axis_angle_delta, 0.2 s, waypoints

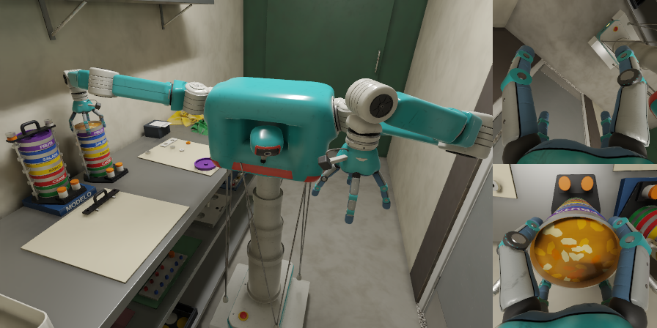R 49 -821 239, -1 0 -100, 69 -73 0, 108, tips 0 -61 124, 62 0 124, 0 61 124, -59 0 124. L 408 278 341, 0 0 -100, 0 -100 0, 126, tips 0 73 123, 73 0 123, 0 -73 123, -73 0 123. Base. Camera 959 226 696, -83 -28 -47, -32 95 0

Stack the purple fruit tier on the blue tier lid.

right position: 0.0 0.0 0.0; rotation: -0.72 0.64 0.28 0.1; gripper: 9.3; thumb: 0.1 3.5 -0.2; index: -5.8 -0.1 -1.2; middle: 0.6 -5.7 -1.3; ring: 5.1 -0.1 -1.0
left position: 0.0 0.0 0.0; rotation: -0.13 -0.99 -0.06 0.1
base: 0.0 0.0 0.0
